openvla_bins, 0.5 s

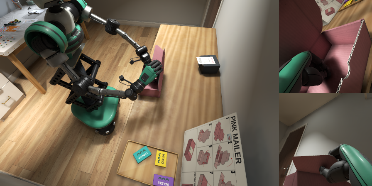R 93 -160 833, 60 -53 61, 31 -54 -78, 3, tips 20 43 122, 20 63 127, 3 59 125, -13 56 122, -27 53 109. L 100 -84 1046, 18 71 68, -60 -47 65, 0, tips 14 -58 118, 22 -48 123, 3 -49 123, -13 -51 122, -27 -53 109. Base. Camera 1591, -6 -61 -79

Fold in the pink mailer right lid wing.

132 131 111 141 73 171 79 125 115 129 129 133 127 129 136 128 128 138 128 129 139 128 128 128 128 128 128 128 0 126 129 126 129 128 129 128 128 128 128 128 128 128 128 128 128 128 128
